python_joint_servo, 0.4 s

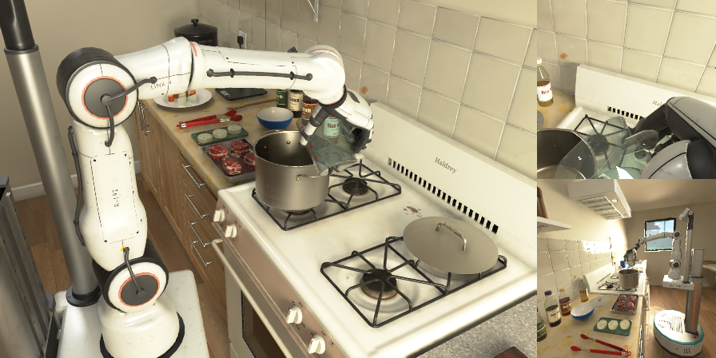R joints -15 -6 107 17 50 -18, 555 271 294, -12 43 -89, 97 24 -2, 108, tips 27 2 178, 32 133 181, 4 128 179, -20 123 177, -43 112 157. Torso joints 536. Base. Camera 140 -695 793, 22 83 -51, 97 -26 0
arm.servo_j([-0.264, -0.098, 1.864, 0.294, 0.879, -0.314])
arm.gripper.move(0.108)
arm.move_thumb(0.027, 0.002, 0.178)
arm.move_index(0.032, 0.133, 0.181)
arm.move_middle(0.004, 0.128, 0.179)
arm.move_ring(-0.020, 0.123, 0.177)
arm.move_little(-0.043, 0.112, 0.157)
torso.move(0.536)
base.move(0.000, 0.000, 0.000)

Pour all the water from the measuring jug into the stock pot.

arm.servo_j([-0.290, -0.100, 1.847, 0.237, 0.879, -0.270])
arm.gripper.move(0.093)
arm.move_thumb(0.027, 0.032, 0.179)
arm.move_index(0.033, 0.125, 0.183)
arm.move_middle(0.005, 0.120, 0.179)
arm.move_ring(-0.019, 0.114, 0.176)
